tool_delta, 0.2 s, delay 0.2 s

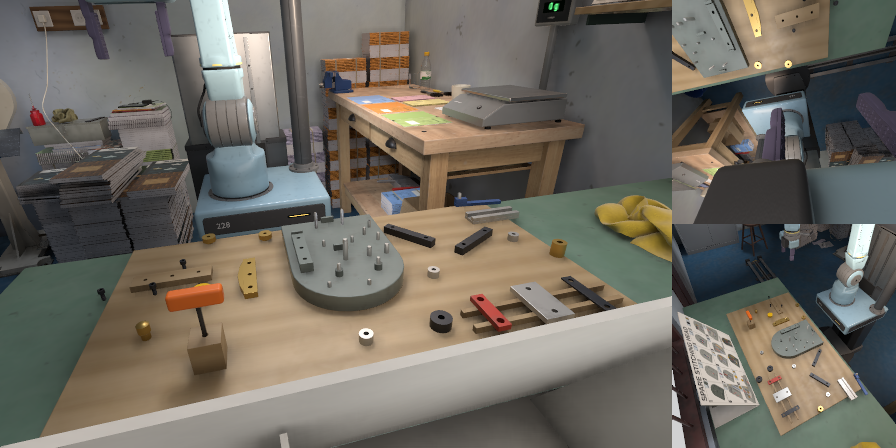R -238 0 569, 0 100 0, -97 0 -23, 72. Camera 349, -2 44 90, 100 4 0

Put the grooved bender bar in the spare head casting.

R501488507500500504467
